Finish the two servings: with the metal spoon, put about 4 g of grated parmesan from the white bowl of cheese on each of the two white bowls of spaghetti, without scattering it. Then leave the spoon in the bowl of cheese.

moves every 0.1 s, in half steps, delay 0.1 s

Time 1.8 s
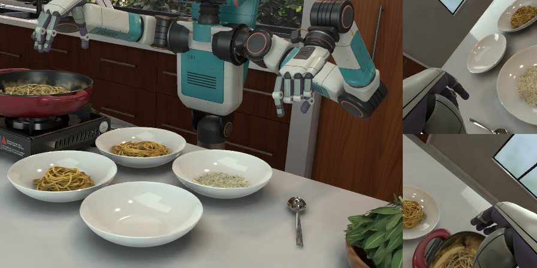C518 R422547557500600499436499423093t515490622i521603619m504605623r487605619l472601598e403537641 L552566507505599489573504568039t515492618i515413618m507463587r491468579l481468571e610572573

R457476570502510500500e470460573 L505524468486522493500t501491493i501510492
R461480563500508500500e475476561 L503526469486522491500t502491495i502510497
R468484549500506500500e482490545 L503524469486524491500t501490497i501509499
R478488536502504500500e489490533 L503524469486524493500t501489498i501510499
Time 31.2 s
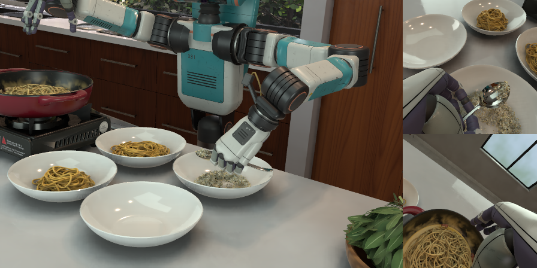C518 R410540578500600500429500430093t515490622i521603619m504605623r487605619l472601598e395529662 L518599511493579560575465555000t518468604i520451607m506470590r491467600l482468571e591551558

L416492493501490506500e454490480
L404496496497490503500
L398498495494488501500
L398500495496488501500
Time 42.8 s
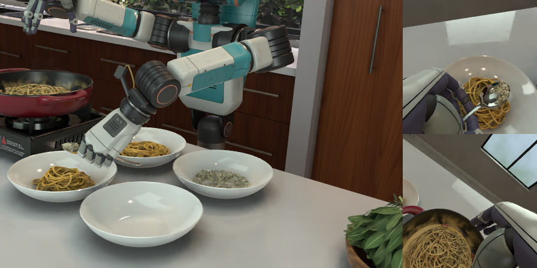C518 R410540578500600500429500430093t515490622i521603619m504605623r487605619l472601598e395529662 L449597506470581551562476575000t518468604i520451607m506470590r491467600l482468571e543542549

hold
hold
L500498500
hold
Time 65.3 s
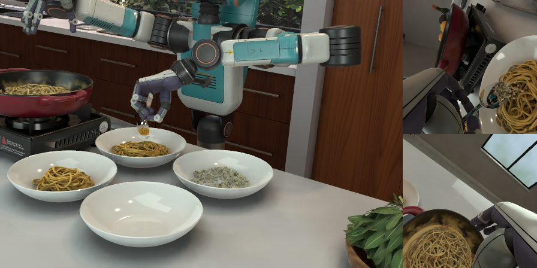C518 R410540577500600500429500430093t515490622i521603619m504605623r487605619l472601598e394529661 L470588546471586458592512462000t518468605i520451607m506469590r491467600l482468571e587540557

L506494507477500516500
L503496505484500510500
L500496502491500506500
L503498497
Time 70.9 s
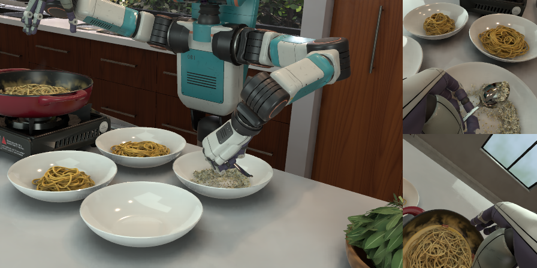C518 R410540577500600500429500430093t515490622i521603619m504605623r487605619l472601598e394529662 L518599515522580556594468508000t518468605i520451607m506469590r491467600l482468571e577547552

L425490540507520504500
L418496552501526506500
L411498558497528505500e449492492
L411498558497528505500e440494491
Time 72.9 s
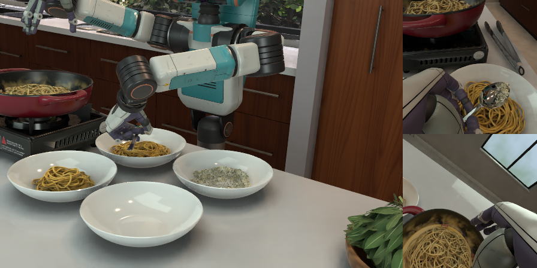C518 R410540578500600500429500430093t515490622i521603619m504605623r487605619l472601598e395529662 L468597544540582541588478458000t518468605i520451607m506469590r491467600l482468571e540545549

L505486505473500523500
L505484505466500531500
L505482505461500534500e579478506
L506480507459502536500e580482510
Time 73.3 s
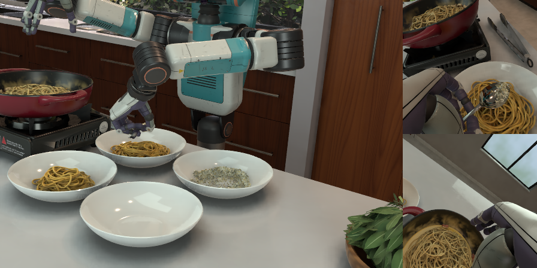C518 R410540577500600500429500430093t515490622i521603619m504605623r487605619l472601598e395529662 L468595544525594523591485462000t518468605i520451607m506469590r491467600l482468571e553541549

L504482509459502536500e577488513
L506484509459502536500e575494515
L509486510459502534500
L511486514459500534500
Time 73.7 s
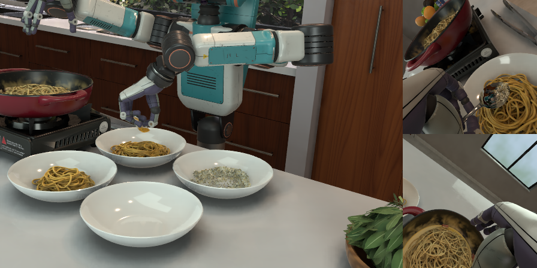C518 R410540577500600500429500430093t515490622i521603619m504605623r487605619l472601598e394529662 L468591544498600492593498464000t518468605i520451607m506469590r491467600l482468571e570538552

L512488516458500532500
L512488516458500532500
L510490516458500532500
L510492514464500529500
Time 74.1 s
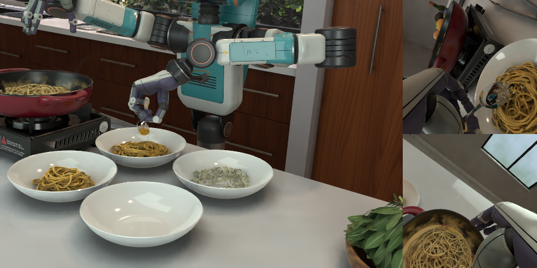C518 R410540577500600500429500430093t515490622i521603619m504605623r487605619l472601598e394529662 L470588546474588461592510462000t518468605i520451607m506469590r491467600l482468571e585540556

L509494510471502523500
L506494507477500516500
L503496503484500510500
L502498501491500506500
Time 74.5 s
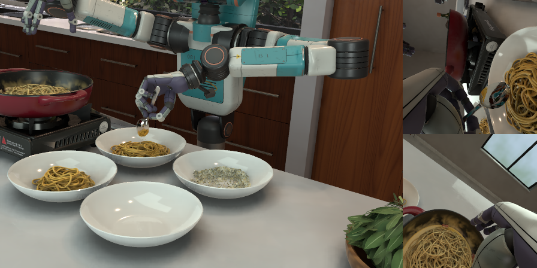C518 R410540577500600500429500430093t515490622i521603619m504605623r487605619l472601598e394529662 L471586548460571443589517459000t518468605i520451607m506469590r491467600l482468571e592547559

L505498497499500502500
L521492485505500497500
L537490467510498491500e527480520
L552488449514496489500e535482525
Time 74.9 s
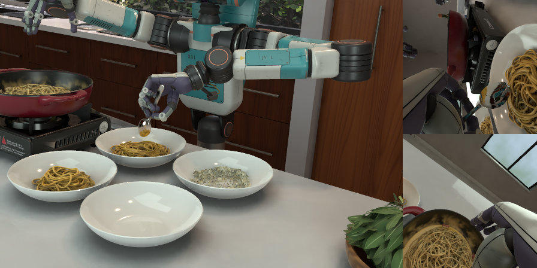C518 R410540577500600500429500429093t515490622i521603619m504605623r487605619l472601598e395529662 L473586547459570441589518459000t518468605i520451607m506469590r491467600l482468571e595547561

L564486440518496488500e535492527
L574490431525496484500
L584498421532494480500
L585504414532494478500
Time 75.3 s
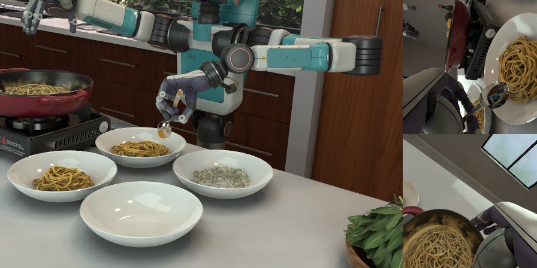C518 R410540577500600500429500430093t515490622i521603619m504605623r487605619l472601598e394529662 L487584534468581451592515464000t518468605i520451607m506469590r491467600l482468571e603545566

L581508415528496481500
L572510415522498487500
L564514413512498491500e483494490
L558516414507498494500e480494486
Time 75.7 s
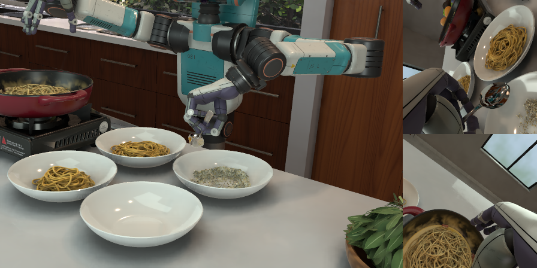C518 R410540577500600500429500430093t515490622i521603619m504605623r487605619l472601598e394529662 L505586515480593468595510469000t518468605i520451607m506469590r491467600l482468571e603546566

L556514415505498495500e475496483
L548514425503498495500
L536510442503498497500
L523506466
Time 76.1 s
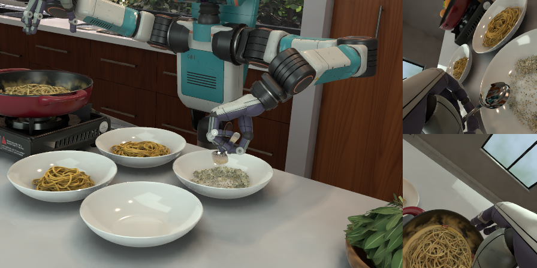C518 R410540577500600500429500430093t515490622i521603619m504605623r487605619l472601598e394529662 L516589499483595473595508470000t518468605i520451607m506469590r491467600l482468571e598546562

L509502488
hold
hold
L500498500
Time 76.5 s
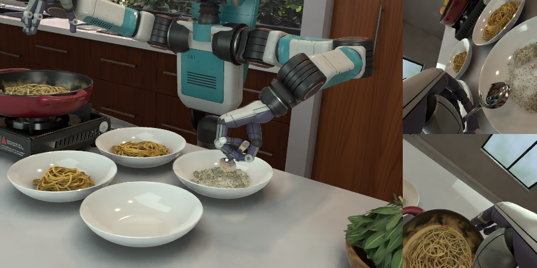C518 R410540577500600500429500430093t515490622i521603619m504605623r487605619l472601598e394529662 L520591493484595474595508471000t518468605i520451607m506469590r491467600l482468571e596546561

hold
hold
L500520502500500498500
L500544502
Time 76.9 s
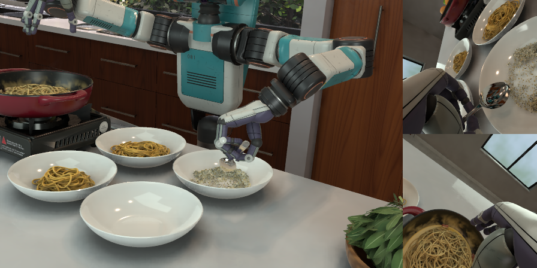C518 R410540577500600500429500430093t515490622i521603619m504605623r487605619l472601598e394529662 L520591493485595474595507471000t518468605i520451607m506469590r491467600l482468571e596546561

L502554501
L505552505500498500500
L507536511500496498500
L508520515501494494500
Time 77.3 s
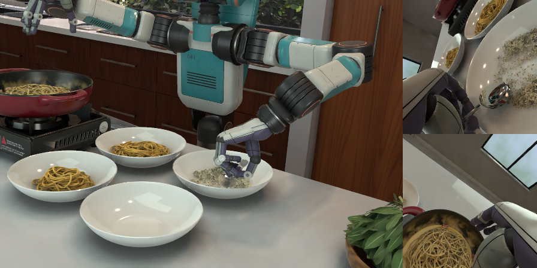C518 R410540577500600500429500430093t515490622i521603619m504605623r487605619l472601598e394529662 L521601493486595474596506472000t518468605i520451607m506469590r491467600l482468571e596549561

L511508522502490489500
Re500500500 L516502525504490489500e517490512
L517504521509500502500
L521510518516510517500
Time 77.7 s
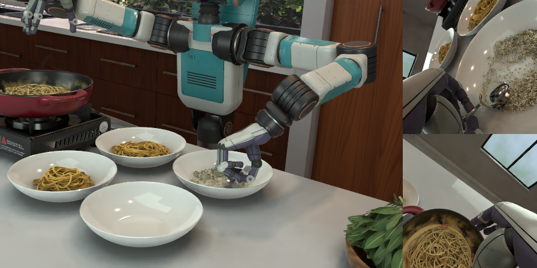C518 R410540578500600500429500430093t515490622i521603619m504605623r487605619l472601598e394529662 L523604497492596474597501477000t518468605i520451607m506469590r491467600l482468571e599549563

L531512528519512520500
L536508539522508513500
L532506538522496499500m499499504
L523504529523488484500
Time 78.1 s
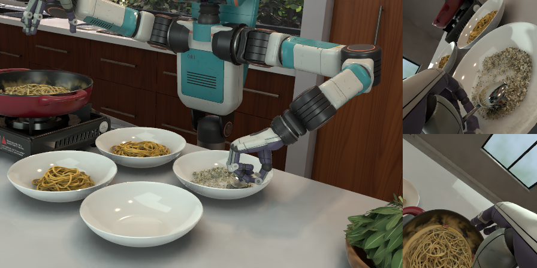C518 R410540577500600500429500430093t515490622i521603619m504605623r487605619l472601598e395529662 L529607504481598488595515472000t518468604i520451607m506469590r491467600l482468571e603552566

L515502521521486475500
L507502513517484469500m499498505
L503502505513484468500m499496506
Re500500500 L502500501513486468500m500495507r502504495e474478484
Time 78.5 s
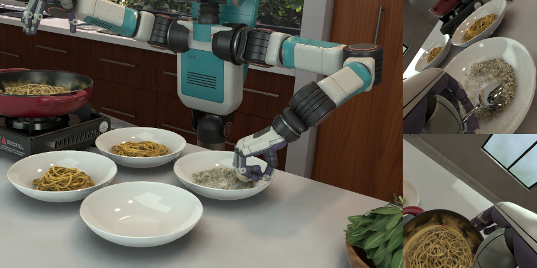C518 R410540577500600500429500430093t515490622i521603619m504605623r487605619l472601598e394529662 L533608509495600501598505482000t518468605i520451607m505470589r491468600l482468571e603551566

L502498501513486468500
L502494501513486468500
L502492501515486470500
L498488499516486472500
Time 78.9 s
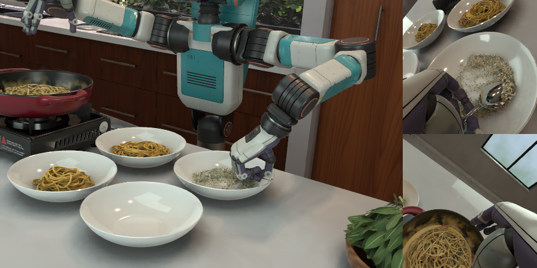C518 R410540577500600500429500430093t515490622i521603619m504605623r487605619l472601598e394529662 L534608510519598512598482493000t518468605i520451607m506470589r492468600l482468571e597547562

L482486500519492477500
L464482504524496488500
L448480506528498496500
L438478506529500499500e422492475
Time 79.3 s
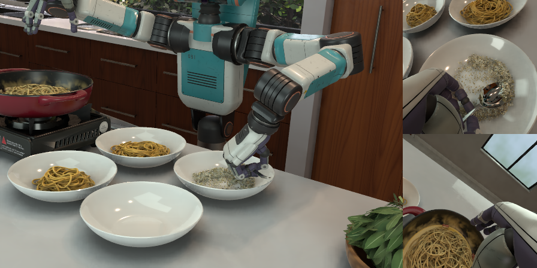C518 R410540578500600500429500429093t515490622i521603619m504605623r487605619l472601598e395529662 L532604511535589529593464496000t518468605i520451607m506469589r492468600l482468571e586543556

L434476507530500503500
L436476509530500503500
L438482515525502502500
L436486525517504502500
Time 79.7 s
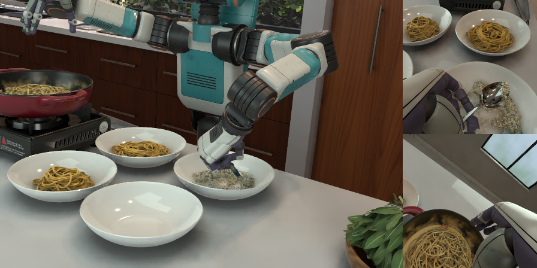C518 R410540577500600500429500430093t515490622i521603619m504605623r487605619l472601598e394529662 L517599513534580549594467489000t518468605i520451607m506469589r492468600l482468571e568544550

L429492539509510504500e462498497
L422496553503514505500e471488499
L415498559499516504500
L412498562499518504500
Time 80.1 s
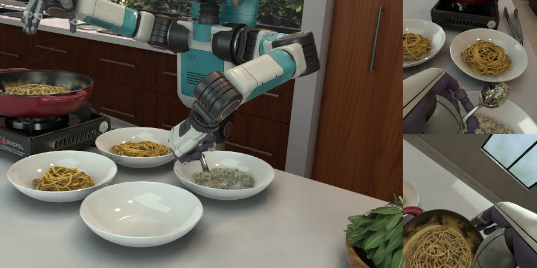C518 R410540577500600500429500430093t515490622i521603619m504605623r487605619l472601598e394529662 L502597521536577553593470479000t518468605i520451607m506469589r492468600l482468571e558544549

L412498562499518506500
L414498561499516506500
L417498559499516506500
L422498553499516504500
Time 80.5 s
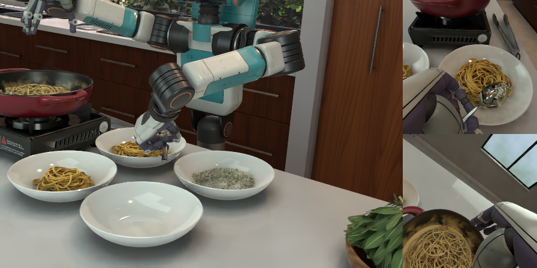C518 R410540577500600500429500430093t515490622i521603619m504605623r487605619l472601598e394529662 L482597534540579547591474467000t518468605i520451607m506469589r492468600l482468571e549544549

L440498543499512504500
L462498530499508502500
L483498516
L495498505500500502500
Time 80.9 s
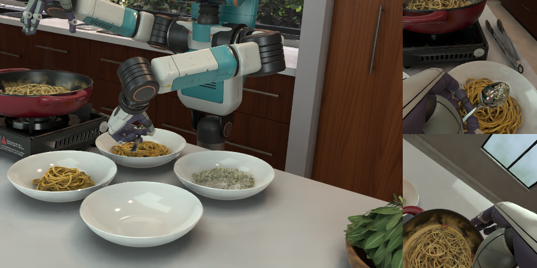C518 R410541578500600500429500430093t515490622i521603619m504605623r487605619l472601598e394529662 L470597543542580543588475459000t518468605i520451607m506469589r492468600l482468571e539545549

hold
hold
L502498500
hold
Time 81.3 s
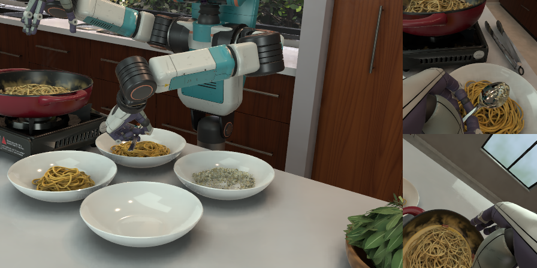C518 R410540577500600500429500430093t515490622i521603619m504605623r487605619l472601598e395529662 L468597544542580542588476458000t518468605i520451607m506469589r492468600l482468571e539545549

hold
L500496502493500506500
L501492504486500511500
L501488504479500517500
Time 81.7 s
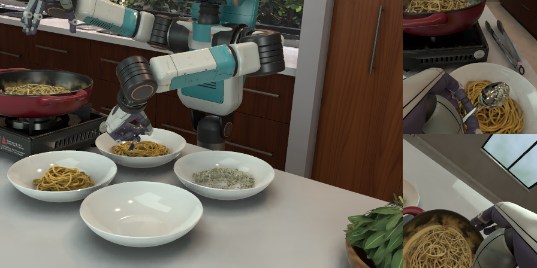C518 R410541577500600500429500430093t515490622i521603619m504605623r487605619l472601598e394529662 L468597544541582541588477459000t518468605i520451607m506469589r492468600l482468571e540544549

L503486503473502523500
L505482505466502531500e570474502
L506482507463502533500e578472506
L506482507461500536500
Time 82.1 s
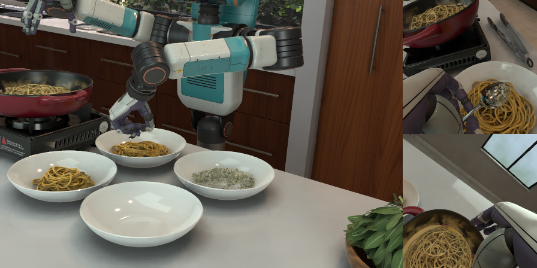C518 R410540577500600500429500430093t515490622i521603619m504605623r487605619l472601598e394529662 L468595544529592526591483461000t518468605i520451607m506469589r492468600l482468571e552540549

L506482507459500536500
L506484509459502534500
L509484510459502534500
L511486514459500534500e569496521
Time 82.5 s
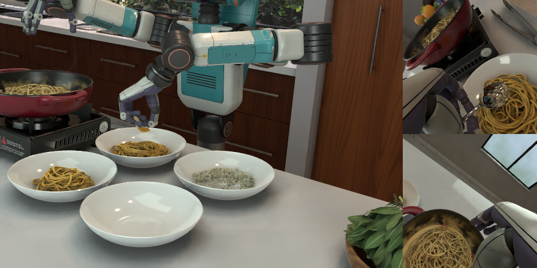C518 R410540577500600500429500430093t515490622i521603619m504605623r487605619l472601598e394529662 L468591544500600492593497464000t518468605i520451607m506469589r492468600l482468571e569537552

L512488516457500535500
L512488518456500533500
L512490516460500532500
L509492512465502527500
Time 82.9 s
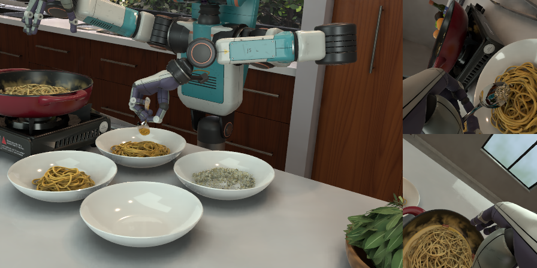C518 R410540577500600500429500429093t515490622i521603619m504605623r487605619l472601598e395529661 L470588546475589461592510463000t518468605i520451607m506469589r492468600l482468571e584538556

L507494511470502521500
L504494507477500518500
L503496503484500512500
L502498501491500506500
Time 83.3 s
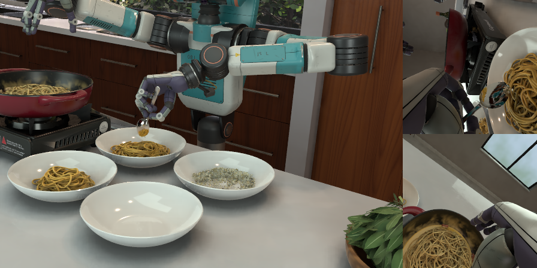C518 R410540577500600500429500430093t515490622i521603619m504605623r487605619l472601598e394529662 L471587548461572443590517459000t518468605i520451607m506469589r492468600l482468571e592545559

L504498499
L516496490504492501500
L530494479509484504500
L548492468514474507500
